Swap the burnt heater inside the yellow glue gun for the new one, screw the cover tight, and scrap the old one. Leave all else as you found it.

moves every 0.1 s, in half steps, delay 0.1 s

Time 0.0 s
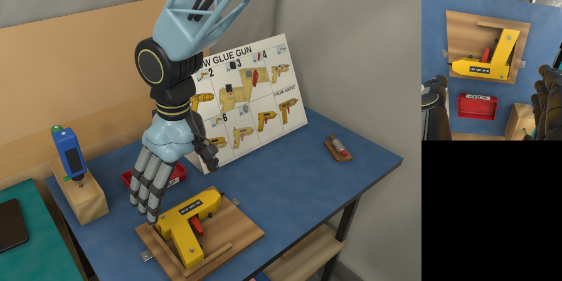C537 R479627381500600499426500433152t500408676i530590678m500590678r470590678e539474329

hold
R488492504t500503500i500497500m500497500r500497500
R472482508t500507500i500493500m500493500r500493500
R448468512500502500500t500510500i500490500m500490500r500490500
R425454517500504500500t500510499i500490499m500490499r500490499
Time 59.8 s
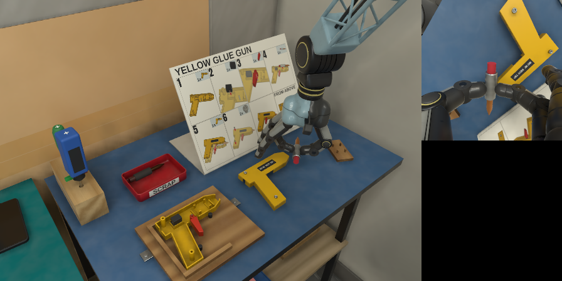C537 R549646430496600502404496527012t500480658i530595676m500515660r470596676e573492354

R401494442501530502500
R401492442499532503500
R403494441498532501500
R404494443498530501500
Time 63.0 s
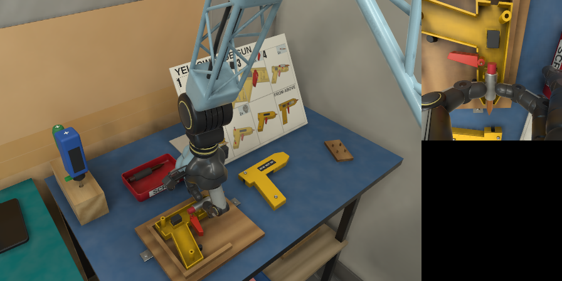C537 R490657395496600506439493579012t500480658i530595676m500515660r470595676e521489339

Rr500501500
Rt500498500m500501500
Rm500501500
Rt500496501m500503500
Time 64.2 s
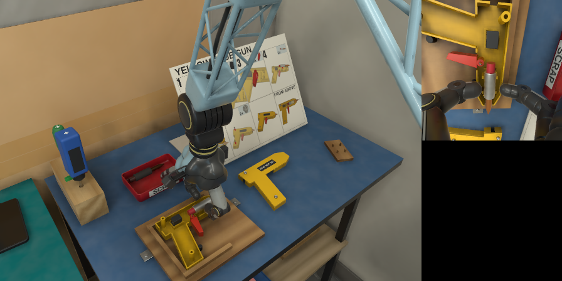C537 R490657395496600506439493579028t500471657i530622659m500523661r470622660e521489339

R502492499r500504497
R502480499t500499502i500501499
R504466503497500499500t500502500i500504496r500504497
R506460506494500497500t500505499
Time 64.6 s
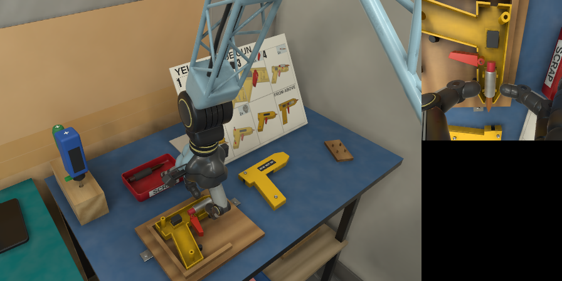C537 R490655395496600506439493579030t500470659i530621660m500523661r470623658e522487338

R509466509493500495500
R507476510493500495500i500503497
R506486506
Ri500503497
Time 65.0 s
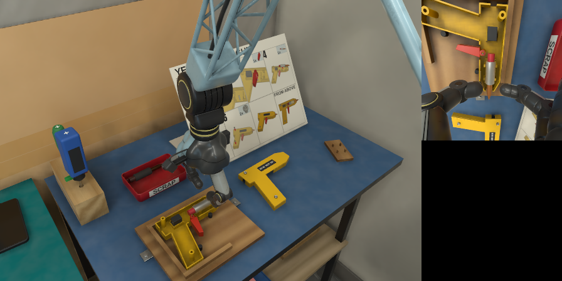C537 R492648396499600501439498579026t500474658i530622660m500523661r470624658e524485336

R500500500499500498500
hold
Ri500503497
Ri500505496
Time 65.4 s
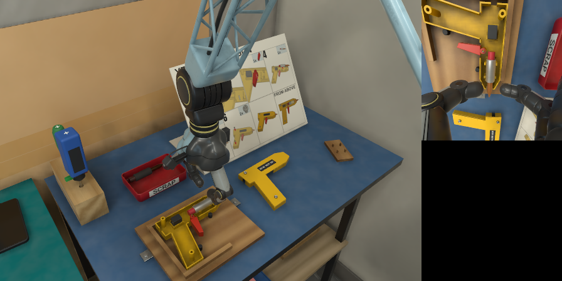C537 R492647397500600500439500579026t500474658i530621660m500523661r470624658e524485336

Rt500493508i500500499m500507507r500496503
Rt500474518i500489508m500528517r500489508
Rt500449519i500475516m500552518r500480514
Rt500444510i500473516m500556509r500475514
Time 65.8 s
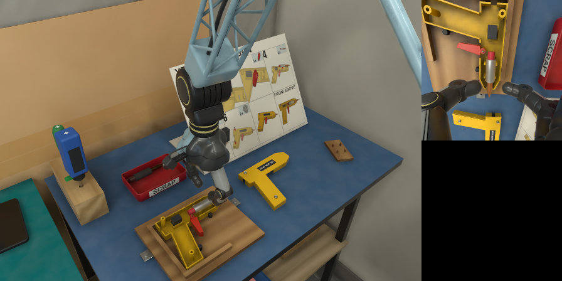C537 R492647397500600500439500579043t500466667i530619661m500533669r470617664e524485336

Rt500461502i500479511r500483508
Rt500480497
Rt500490497i500496502m500506499
Rr500501499
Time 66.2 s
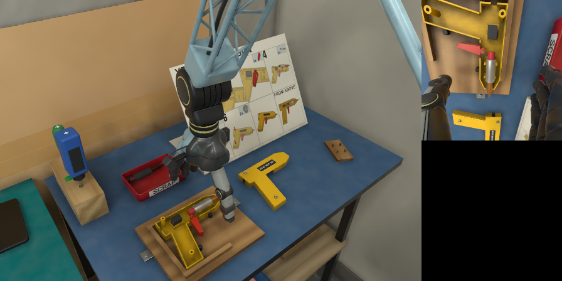C537 R492647397500600500439500579151t500413678i530592678m500588679r470590680e524485336

R500496500t500498498i500498500m500499499r500498499
R507482505t500504499i500494500m500494500r500494500
R517468514t500508500i500492500m500491500r500492500
R541470535501500502500t500510500i500491500m500490500r500491500
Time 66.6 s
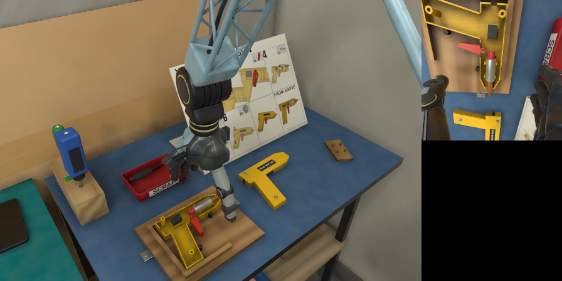C537 R492646397500600500439500579152t500411676i530588678m500587678r470587678e524484335

R566484555t500510500i500490500m500490500r500490500
R582496567t500509500i500490500m500490500r500490500
R583500571501500502500t500507499i500489499m500490499r500490499
R583502569t500506499i500489499m500490499r500490499
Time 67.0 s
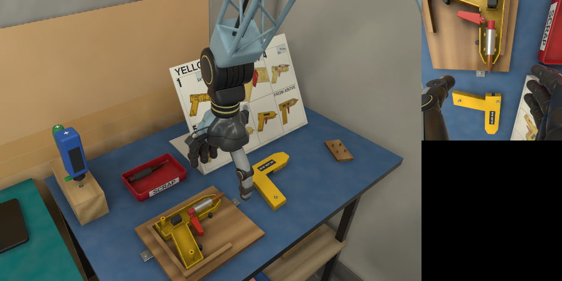C537 R505642408499600500439499579128t500422676i530575679m500574679r470575679e533483339

R583502571503500501500t500506500i500490500m500490500r500490500
R583502571t500507500i500490500m500490500r500490500
R583504569t500508500i500489500m500489500r500489500
R579512567503500501500t500509500i500489500m500488500r500488500
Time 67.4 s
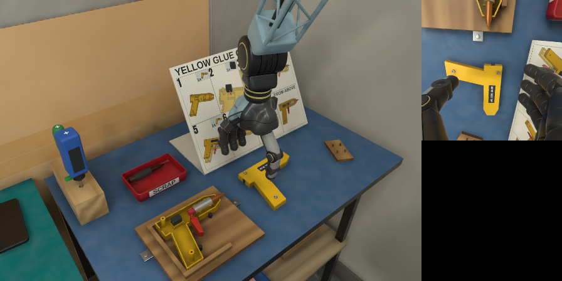C537 R522642423498600501439498579109t500429676i530562678m500561678r470562678e544487347

R571522560t500510500i500489500m500488500r500488500
R546534539t500510500i500489500m500488500r500488500
R521540518t500510500i500495500m500495500r500495500
R505526504t500510500i500495500m500495500r500495500
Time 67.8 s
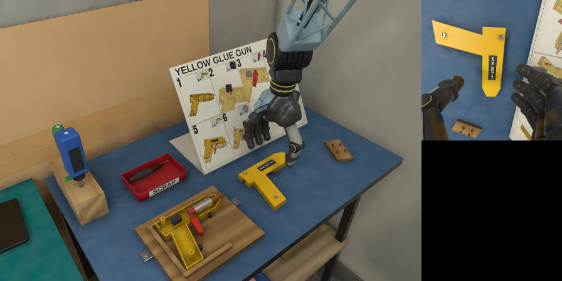C537 R537647435498600502439497579084t500439676i530548678m500547678r470548678e552494354

Rt500510500i500496500r500496500
Rt500510500
Rt500501500m500498500r500498500
Rt500504500i500496500m500497500r500497500
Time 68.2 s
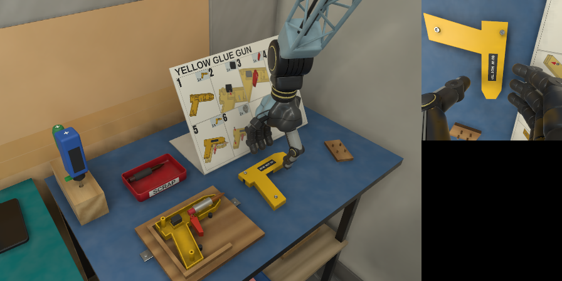C537 R538650435498600502439497579069t500451676i530543678m500543678r470543678e552496356

R500504500i500499500m500499500r500499500
R498518501t500502500
R496534502500498500500t500506499i500498500m500498500r500498500
R498540501t500502500i500501500m500501500r500501500
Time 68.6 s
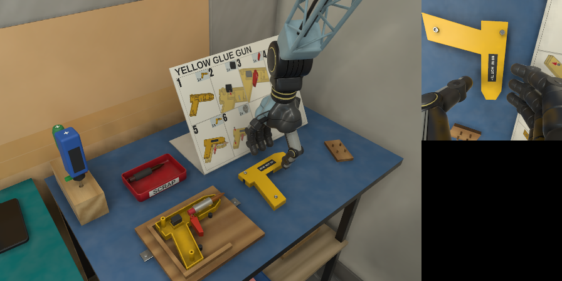C537 R537652436498600502439497579064t500453676i530541678m500541678r470541678e552497357

R500538500
R500522500
hold
Rt500502500i500498500m500498500r500498500
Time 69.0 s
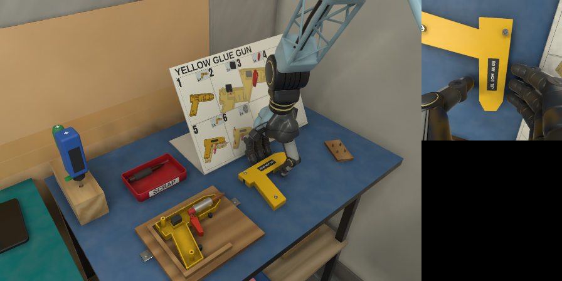C537 R537659436498600502438497579062t500456676i530542678m500542678r470542678e552501360

Rt500505500i500495500m500495500r500495500
Rt500509500i500491500m500491500r500491500
Rt500512500i500489500m500490500r500489500
Rt500503500i500499500m500499500r500499500
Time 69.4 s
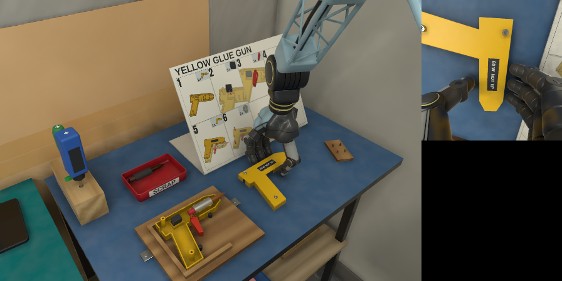C537 R537659436498600502438497579055t500458676i530538678m500537678r470537678e551501360

Rt500508498i500496499m500496499r500496499
Rt500514496i500493498m500493498r500493498
Rt500517495i500491498m500490498r500490498
hold
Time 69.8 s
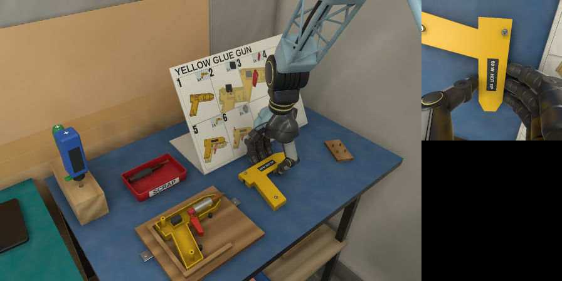C537 R537659436498600502438497579042t500466675i530532677m500532677r470532678e551501360

Ri500492499
Rt500514497
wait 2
R500482500
R495460496
R478440480
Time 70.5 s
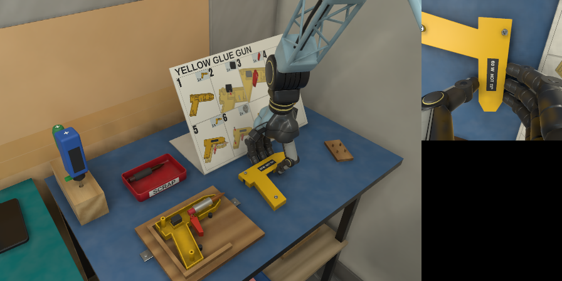C537 R537658436498600502438497579041t500467675i530531678m500531678r470531678e552501359

R460432463
R440440448
R428454437t500512497i500493499m500493499r500493499
R420472432
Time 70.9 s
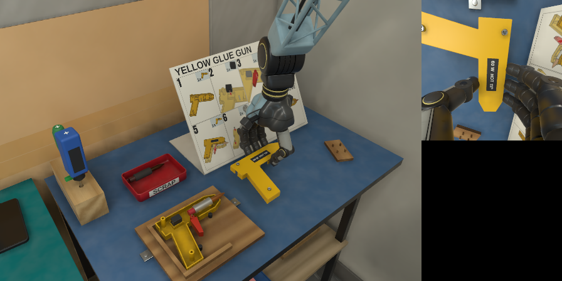C537 R529645429498600503438496579041t500467675i530531678m500531678r470531678e548490350

R417484429i500493498
R416494427498502501500
R416498427t500511497i500494498m500494498r500494498
R417500426
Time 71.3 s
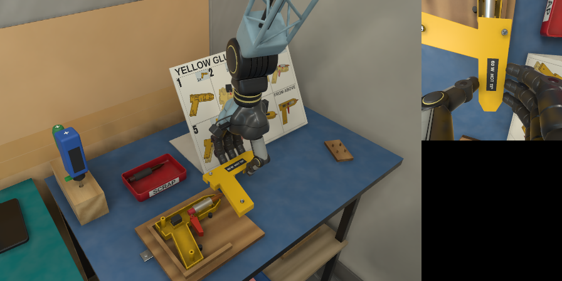C537 R512641414498600503439496579041t500467675i530531678m500531678r470531678e538483341

R417502426
R419506430498500501500r500494499
R426516438t500512497m500493499
R451532456t500513497r500493499
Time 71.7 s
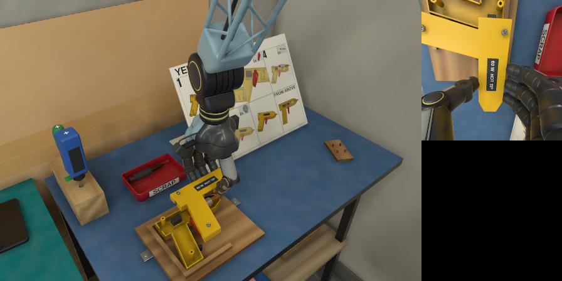C537 R494641398498600503439496579041t500467675i530531678m500531678r470531678e528480333

R475540479498500501500
R493526495i500493498
R499508498
Rt500511497
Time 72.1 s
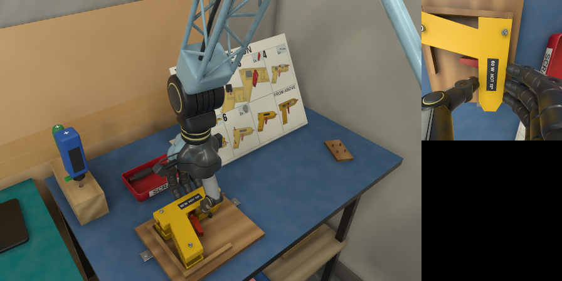C537 R487648392498600502439497579041t500467676i530531678m500531678r470531678e522484333

R500500500
R501502502
R501510502497500499500i500494499m500494499r500494499
R501518502t500511497
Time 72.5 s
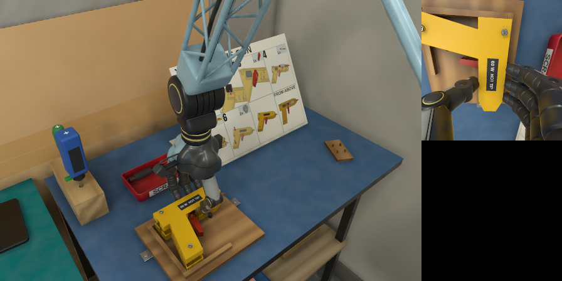C537 R487648392497600502439497579041t500466676i530531678m500531678r470531678e522484334

R501520502499502498500
R500516500
R500512500500500500500
R500510500
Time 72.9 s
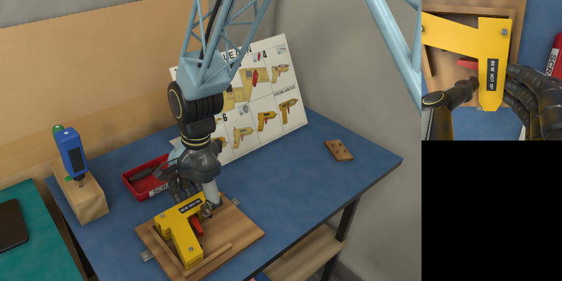C537 R487652392498600501440498580041t500467676i530531678m500531678r470531678e521486336

R502506499
hold
hold
hold
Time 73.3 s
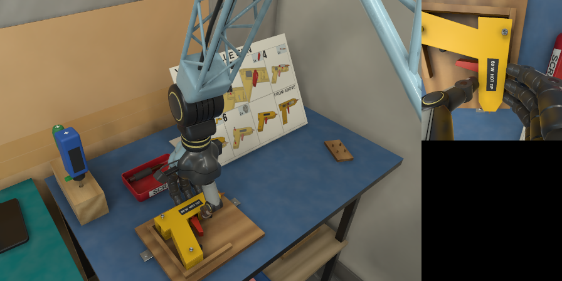C537 R487653392498600501440498580041t500466675i530531678m500531678r470531678e521487336

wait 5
Rt500510498i500495499
Rt500507498i500496499m500496499r500496499
Rt500502500i500499500m500499500r500499500
Rt500499500i500501500m500501500r500501500
hold
Rt500499500i500501500m500501500r500501500
Rt500499500i500501500m500501500r500501500
R500500500t500497500i500504500m500504500r500504500
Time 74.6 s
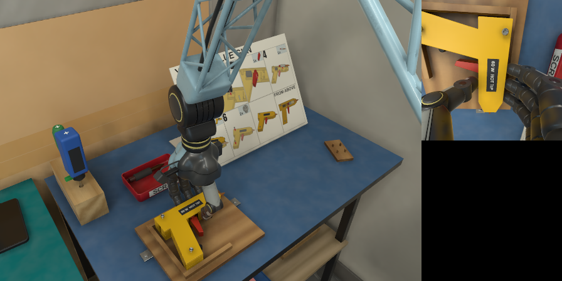C537 R487653392498600501440498580044t500465676i530533678m500533678r470533678e520487337

Rt500492500i500507500m500507500r500507500
Rt500490500i500509500m500509500r500509500
Rt500493500r500507500
hold
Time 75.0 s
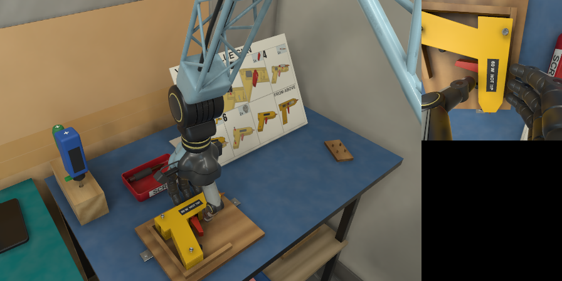C537 R487653392498600501440498580059t500457676i530540678m500540678r470540678e520487337

hold
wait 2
R500496500
R500478500
R499460498
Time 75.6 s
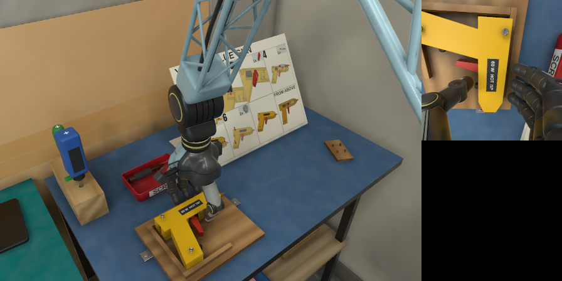C537 R487653392498600501440498580063t500456676i530542678m500542678r470543678e521487337

R495452496
R492458493
R494476497
hold
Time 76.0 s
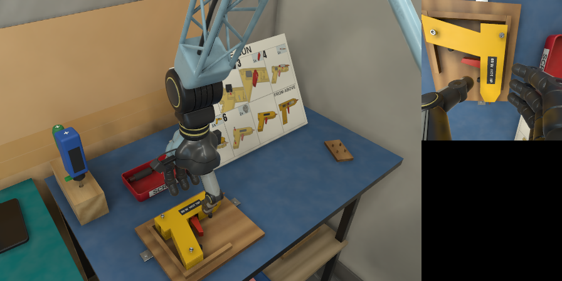C537 R486644391498600501440498580063t500456676i530542678m500542678r470543678e523482331

hold
hold
R491480491500496500500t500498500i500502500m500502500r500502500
R483458484500490500500t500494500i500506500m500506500r500505500
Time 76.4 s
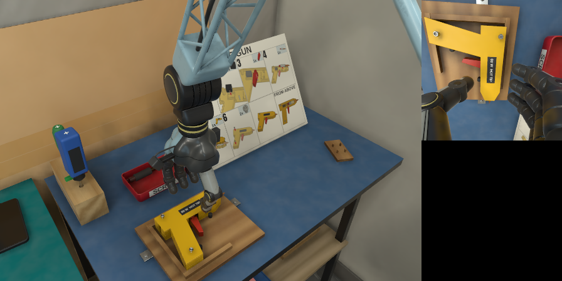C537 R486643391498600501440498580063t500456676i530542678m500542678r470543678e523481331

R473438478500480500500t500492500i500508500m500508500r500508500
R470430478500468500500
R467428477500462500500
R469430476500462500500
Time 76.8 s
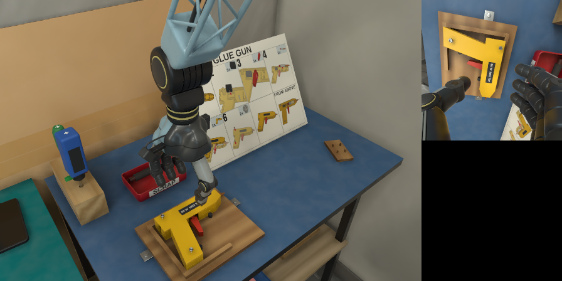C537 R480631387498600501428498570076t500449676i530549678m500549678r470549678e526475324

R470434478499462498500
R468434479499462498500
R464436479500462500500
R457438480500462500500
